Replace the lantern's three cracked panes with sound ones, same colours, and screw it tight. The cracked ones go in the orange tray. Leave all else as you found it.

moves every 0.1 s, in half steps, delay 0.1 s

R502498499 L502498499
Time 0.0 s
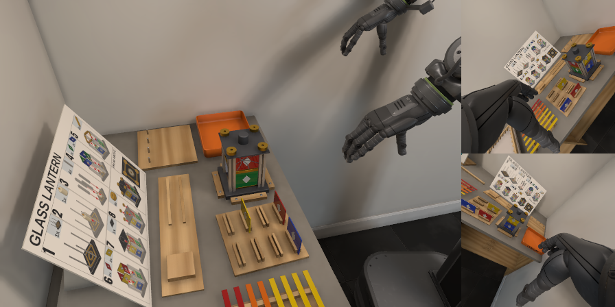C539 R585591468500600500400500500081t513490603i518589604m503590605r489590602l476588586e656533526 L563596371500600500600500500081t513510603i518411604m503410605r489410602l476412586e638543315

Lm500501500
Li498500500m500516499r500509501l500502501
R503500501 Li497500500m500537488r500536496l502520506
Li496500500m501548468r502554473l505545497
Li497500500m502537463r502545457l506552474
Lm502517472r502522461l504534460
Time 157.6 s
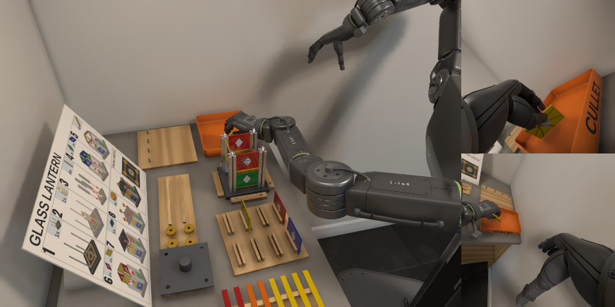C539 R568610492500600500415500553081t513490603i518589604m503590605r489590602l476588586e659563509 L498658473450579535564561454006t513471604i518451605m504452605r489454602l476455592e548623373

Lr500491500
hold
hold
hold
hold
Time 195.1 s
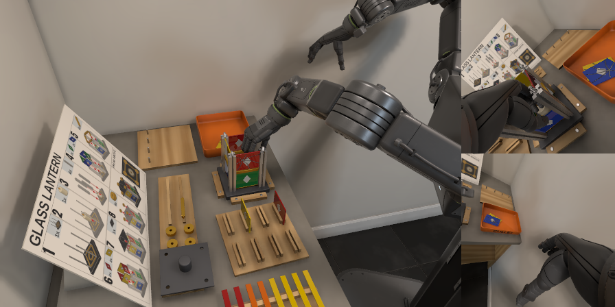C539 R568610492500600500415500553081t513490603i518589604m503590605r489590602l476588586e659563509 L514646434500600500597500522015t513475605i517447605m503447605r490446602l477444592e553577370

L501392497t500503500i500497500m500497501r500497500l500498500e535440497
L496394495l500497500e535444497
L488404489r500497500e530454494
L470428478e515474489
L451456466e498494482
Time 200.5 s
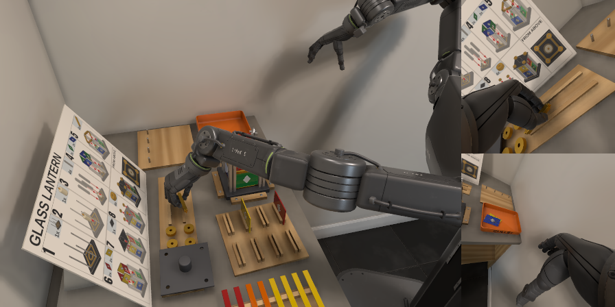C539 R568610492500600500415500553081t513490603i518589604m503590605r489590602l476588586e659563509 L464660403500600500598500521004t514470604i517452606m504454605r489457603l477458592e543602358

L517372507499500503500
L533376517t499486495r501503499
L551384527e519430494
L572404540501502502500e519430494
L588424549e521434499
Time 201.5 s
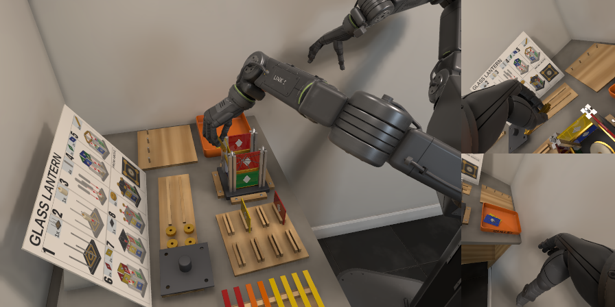C539 R568610492500600500415500553081t513490603i518589604m503590605r489590602l476588586e659563509 L491625420497600499598503520004t514470604i517452606m504454605r490457603l477458592e551574357

L612502565500500500500e542454551
L598504556e538464546
L578508544e530476541
L551516527e513494527
L528522514500502500500i499507498
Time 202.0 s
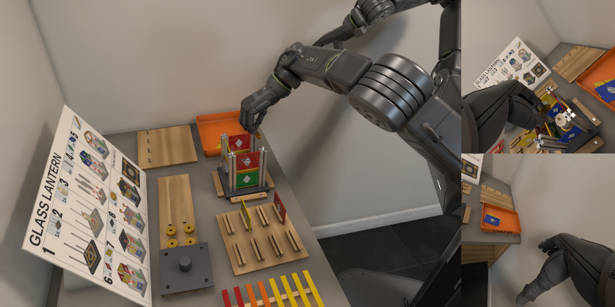C539 R568610492500600500415500553081t513490603i518589604m503590605r489590602l476588586e659563509 L512626433496600499598504520004t513471604i518453605m504455605r490457603l477458592e559565366

L512518504
L504510499
L503502497
hold
hold
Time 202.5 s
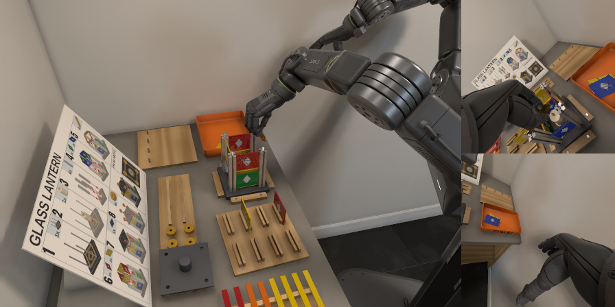C539 R568610492500600500415500553081t513490603i518589604m503590605r489590602l476588586e659563509 L514629434496600499598504519004t514470604i517452606m504455605r490457603l477458592e559565368

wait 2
L501500497502502499500
L503506497504508501500
L503510497507514502500
L505512496507518502500
L506512498509520501500t498487496i500509497r500503498
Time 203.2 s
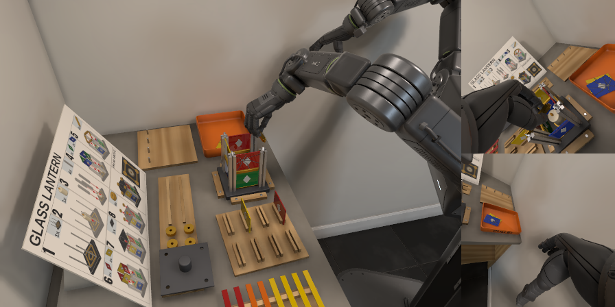C539 R568610492500600499415500553081t513490603i518589604m503590605r489590602l476588586e659563509 L514630434496600501599504515004t514470604i517452606m504455605r490457603l477458592e559565366

L506512498509520501500
L506512498509514501500
L503512497509508501500
L501510496507504502500e486514483
L498504494e484518484
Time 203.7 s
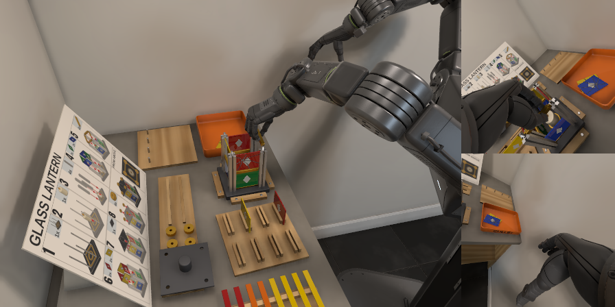C539 R568610492500600500415500553081t513490603i518589604m503590605r489590602l476588586e659563509 L515633435495600508600505504004t513471605i518453606m504455605r489458602l477458592e557566361

L496500495503504501500
L496500495503506501500
L500502494
L504504494500504500500
L507504496493502498500
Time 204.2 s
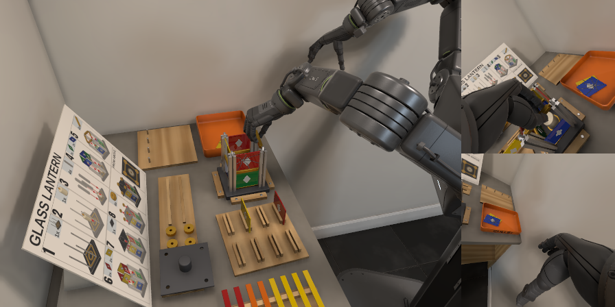C539 R568610492500600500415500553081t513490603i518589604m503590605r489590602l476588586e659563509 L514634434494599510600506501004t513471605i518453606m504455605r489458602l477458592e555568358

L506506498486502496500
L502506499486498496500
L497502499491492499500
L497502497497488499500
L496500495497486499500
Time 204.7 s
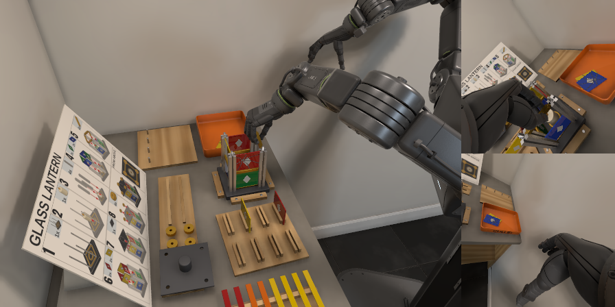C539 R568610492500600500415500553081t513490603i518589604m503590605r489590602l476588586e659563509 L515635434496600503600504501004t513471605i518453606m504455605r489458602l477458592e555569361

L497504499496492499500
L501506502491502499500
L503510501493506498500
L504510501495506497500
hold
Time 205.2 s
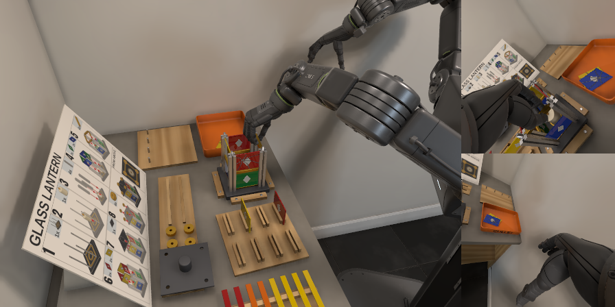C539 R568610492500600500415500553081t513490603i518589604m503590605r489590602l476588586e659563509 L514636434497600499600503504004t513471605i518453606m504455605r489458602l477458592e555570364

hold
L501500497
hold
hold
L501504497500494500500
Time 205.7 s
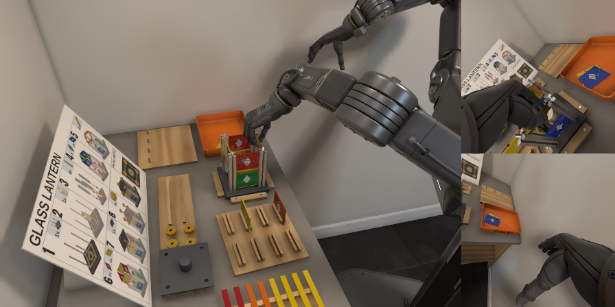C539 R568610492500600500415500553081t513490603i518589604m503590605r489590602l476588586e659563509 L514637434498600498600502503004t513471605i518453606m504455605r489458602l477458592e555570364

L501512497502488499500
L501524496503476497500
L501534496503470497500
L501546497503474497500
L501554497502482499500e496526527
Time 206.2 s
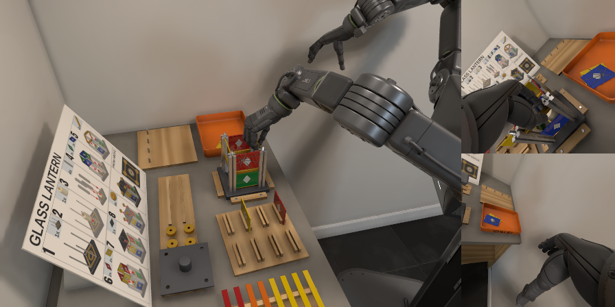C539 R568610492500600500415500553081t513490603i518589604m503590605r489590602l476588586e659563509 L514641434500600499599500514004t513471605i518453606m504455605r489457602l477458592e554573367

L503548497
L503536497t499489497i499505498m500502499r501504498
L503518497t500496499i500502499m500501499r501502499
Lt500501500i500499500m500499500r500500499l500499500
Li500498500m500499500r500499500l500498500
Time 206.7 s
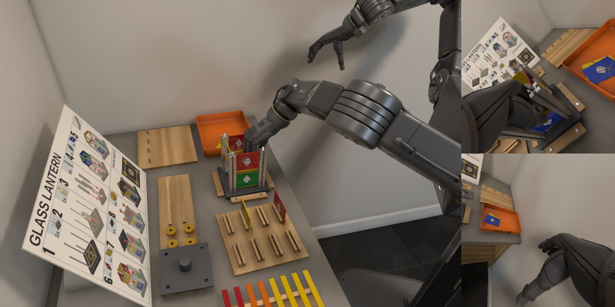C539 R568610492500600500415500553081t513490603i518589604m503590605r489590602l476588586e659563509 L514650434500600500598500522005t512472605i518454605m504454605r489455603l477458592e553577370

Lt500501500i500498500m500498500r500498500l500497500
Lt500502500i500497500m500497500r500498500l500497500
Lt500505499i500493500m500493500r500494500l500494500
Lt500506499i500492500m500491500r501492499l500488500
Lt501504500m500493500r501491500
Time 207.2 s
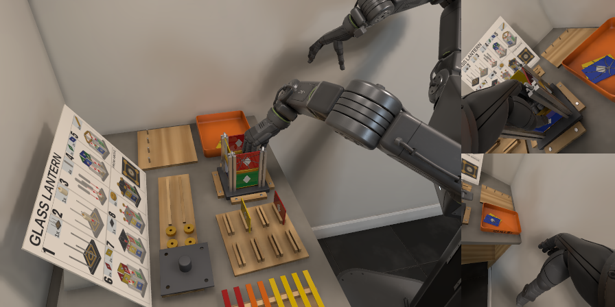C539 R568610492500600500415500553081t513490603i518589604m503590605r489590602l476588586e659563509 L514650434500600500598500522012t512475605i518450605m504450605r489452603l477454592e553577370

Ll500493500
Ll500496500
Lt500499500
hold
hold
L501482497
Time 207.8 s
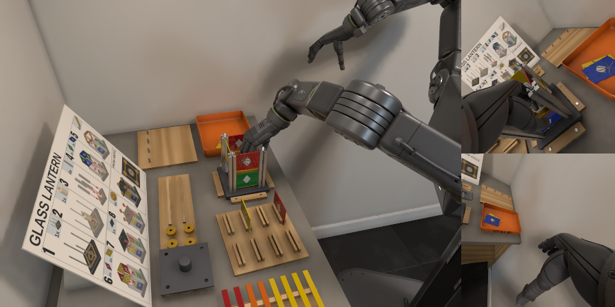C539 R568610492500600500415500553081t513490603i518589604m503590605r489590602l476588586e659563509 L514650434500600500598500522022t513478605i518444605m504443605r490443602l477442592e553577370

L501464497
L501434497
L501410497t500497500i500503500m499503500r500503500l500502500e520456491
L501396497t500494499m500501500e532444496
L501398496t500497500m500502500l500502500e540438500
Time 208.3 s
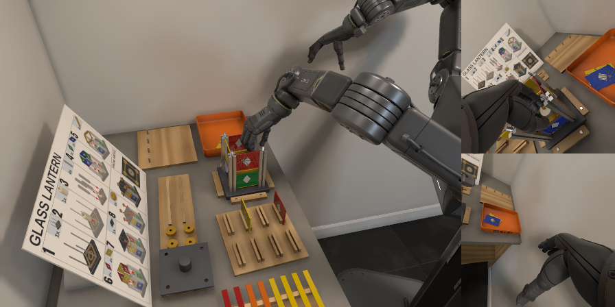C539 R568610492500600500415500553081t513490603i518589604m503590605r489590602l476588586e659563509 L514639434500600500598500522020t513477605i518445606m503444605r490444603l477442592e555573369

L499418485500498500500t500499500m500502500e531452492
L496442468500496500500e518466477
L487464435500494500500m500501500e503474451
L480480406500492500500e497478427
L476486382500490500500e497480408
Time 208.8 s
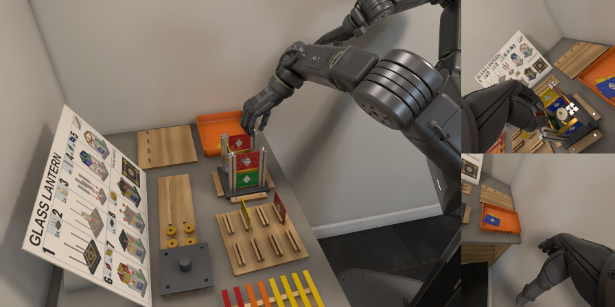C539 R568610492500600499415500553081t513490603i518589604m503590605r489590602l476588586e659563509 L512625428500600500597500524016t513475605i518446605m503446605r490446602l477444592e560562365

L475490371500490500500e499484401
L477504371500488500500e500492403
L477522377499488498500e497502413
L481552397497486499500e492516435
L485578421500486500500
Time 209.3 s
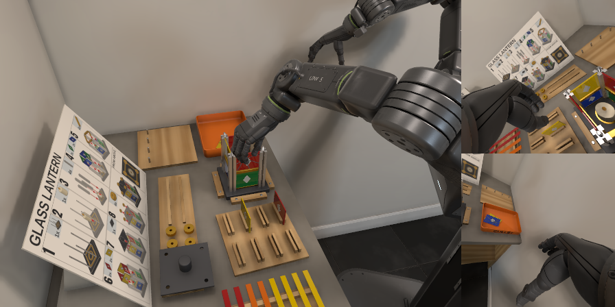C539 R568610492500600499415500553081t513490603i518589604m503590605r489590602l476588586e659563509 L507626401500600501595500532016t513475605i518446605m504446605r490446602l477444592e560559344

L490602449500488500500
L495612472500490500500
L500596487498492501500
L503570495498494501500
L503538497
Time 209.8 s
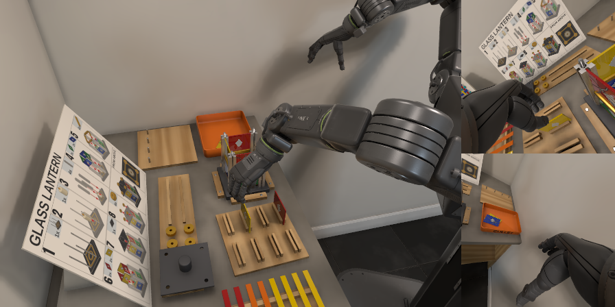C539 R568610492500600500415500553081t513490603i518589604m503590605r489590602l476588586e659563509 L505646393500600500592500540016t513475605i518446605m504446605r490446602l477444592e555567339

L504516499
hold
hold
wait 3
L502514499
L503528501502502499500
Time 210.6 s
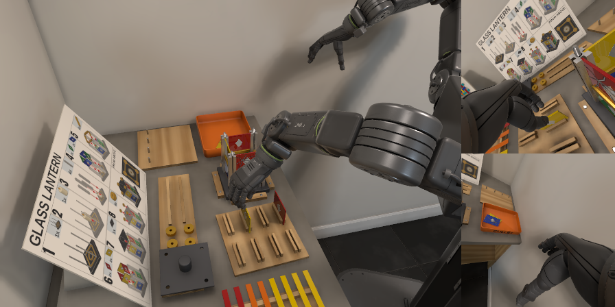C539 R568610492500600500415500553081t513490603i518589604m503590605r489590602l476588586e659563509 L505650393500600500591500541016t513475605i518446605m504446605r490446602l477444592e553569341

L503536501
L503534501
L504522499
hold
L503502497
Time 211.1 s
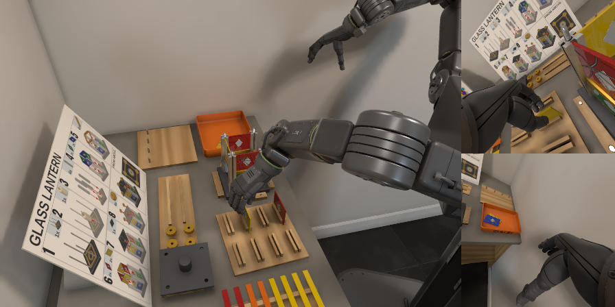C539 R568610492500600500415500553081t513490603i518589604m503590605r489590602l476588586e659563509 L505656393500600500592499540016t513475605i518446605m504446605r490446602l477444592e551573342

L501500497
Lt500497500i500503500m500503500r500504500l500504500
Lt500494500i500506500m500505500r500506500l500506500
Lm500505500l500506500
Lt500494500i500506500m500506500r500506500l500506500
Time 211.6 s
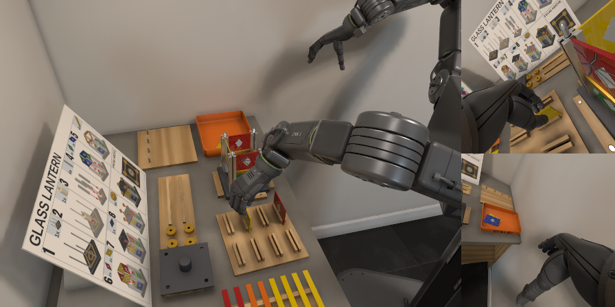C539 R568610492500600500415500553081t513490603i518589604m503590605r489590602l476588586e659563509 L505657393500600500592499540009t513471605i518450606m504450606r490450603l477448592e551573342

Lt500495500i500506500m500506500r500506500l500506500
Lt500494500i500506500m500506500r500506499l500506500
Lt500496499i500502499m500501499r500502499l500506500
Lt501490496i499503498m500501498r500503498
Lt502485494i499504497m500502498r501504498
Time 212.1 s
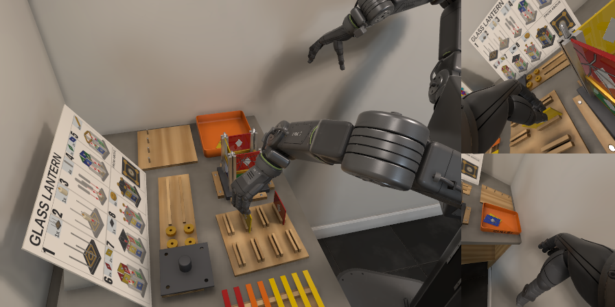C539 R568610492500600500415500553081t513490603i518589604m503590605r489590602l476588586e659563509 L505657393500600500592499540001t512469606i518456606m504455606r489454603l476457592e551573342

Lt502485494i499506497m500503498r501504498
Lm500504498
hold
hold
L501498497500514500500r500504498e496508482
L501494497500528500500e496514463
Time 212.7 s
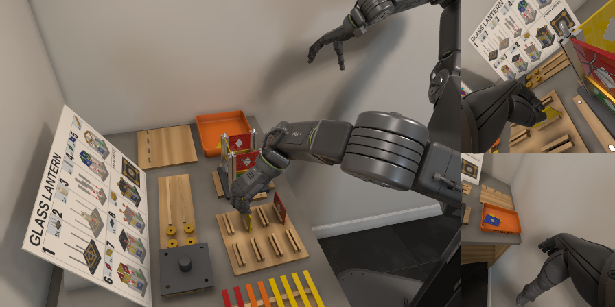C539 R568610492500600500415500553081t513490603i518589604m503590605r489590602l476588586e659563509 L505657393500600500592499539000t513467605i517456605m503454605r489453603l476458592e551573342

L501480497500528500500
L501462497500520500500
L501430497t501487495i500508497r501501500
L502402499501504502500
L502380499501502502500
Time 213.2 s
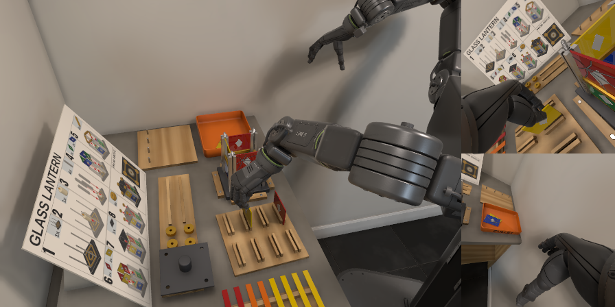C539 R568610492500600500415500553081t513490603i518589604m503590605r489590602l476588586e659563509 L505649393501600500597499525000t513466604i517455605m503455605r490455602l476458592e552573335

L503372503501502502500e539442489
L507372515501504502500e540440506
L511378532499504503500
L515398560
L521420584499502503500e522462575
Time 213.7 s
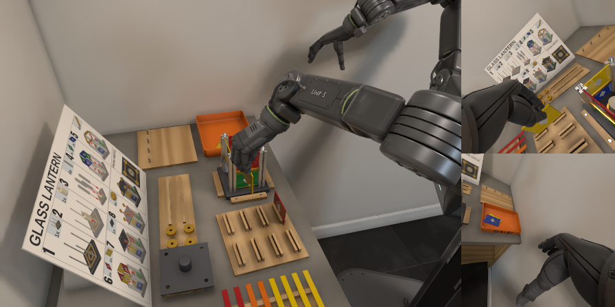C539 R568610491500600500415500553081t513490603i518589604m503590605r489590602l476588586e659563509 L506623397499600500597501522000t513466604i518455605m503455605r490455602l476458592e560561333

L526450605e523464602
L528472619499502503500e525472616
L530488625501504502500e518492618
L530496623501504502500
L527504603
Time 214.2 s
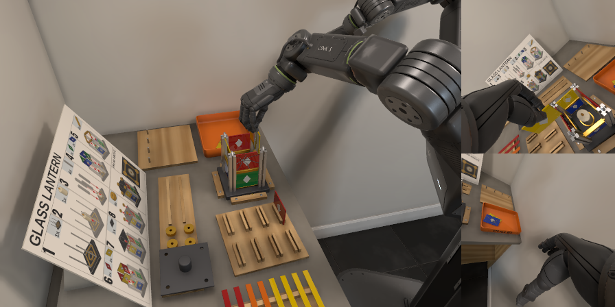C539 R568610492500600500415500553081t513490603i518589604m503590605r489590602l476588586e659563509 L511614421498600499598502521000t513466604i518455605m503455605r490455602l476458592e564555354

L521510577501502502500
L513518546e490526539
L507524521t499487495e483526518
L504518505e484518503
hold
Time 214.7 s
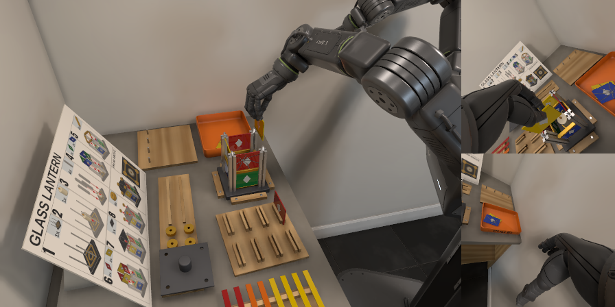C539 R568610492500600500415500553081t513490603i518589604m503590605r489590602l476588586e659563509 L514617434497600499598503520000t513466604i518455605m503455605r490455602l476458592e564559368

L503502497501500502500
hold
hold
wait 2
L499506498502500499500
L499514498504498499500
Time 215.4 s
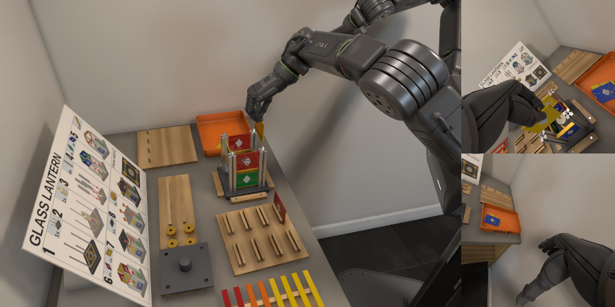C539 R568610492500600500415500553081t513490603i518589604m503590605r489590602l476588586e659563509 L514618434496600499598504520000t513466604i518455605m503455605r490455602l476458592e563560368

L499522498
L501522496504498499500
L501514496
hold
L501500497
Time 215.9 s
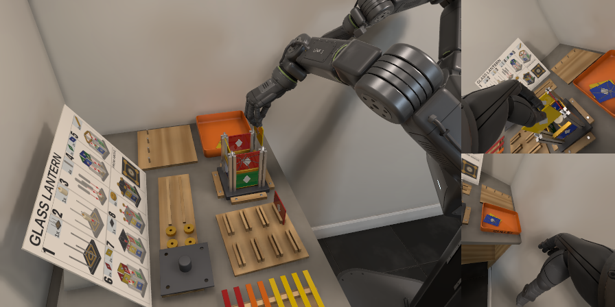C539 R568610492500600500415500553081t513490603i518589604m503590605r489590602l476588586e659563509 L514622434497600501598503521000t513466604i518455605m503455605r490455602l476458592e562562367

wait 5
L501500497502500499500
L501502497
L501504497
L501508497
L503510497
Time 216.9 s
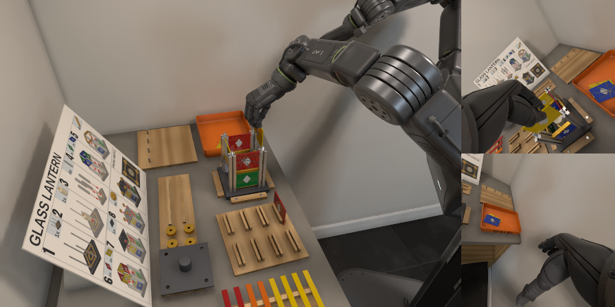C539 R568610492500600500415500553081t513490603i518589604m503590605r489590602l476588586e659563509 L514623435497600502598502521000t513466604i518455605m503455605r490455602l476458592e561562367

L503510497
hold
hold
hold
L501514497499498498500
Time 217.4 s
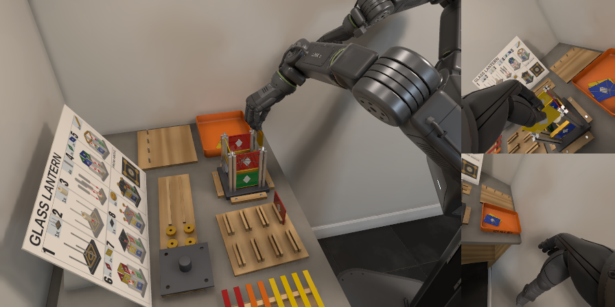C539 R568610492500600500415500553081t513490603i518589604m503590605r489590602l476588586e659563509 L514625435497600502598502521000t513466604i518455605m503455605r490455602l476458592e561562367

L501530497497498497500
L501550497496498495500
L501558497
L503552497e479534507
L503538497t500490496i500507497m500502499r499500500e482530502
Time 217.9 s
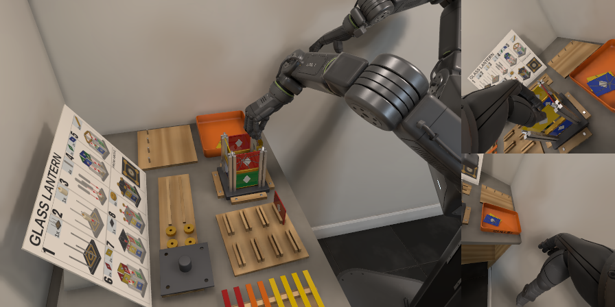C539 R568610492500600500415500553081t513490603i518589604m503590605r489590602l476588586e659563509 L514633435500600500598500522000t513466604i518455605m503455605r490455602l476458592e559566369

L503520497t500497499i500502499m500501500r499500500
Lt500501500i500499500m500499500r500499500l500499500
Lt500501500i499498500m500499500l500498500
Lt500502500i500498500m500498500r501498500l500497500
Lt500502500i500498500m500497500r500497500l500497500
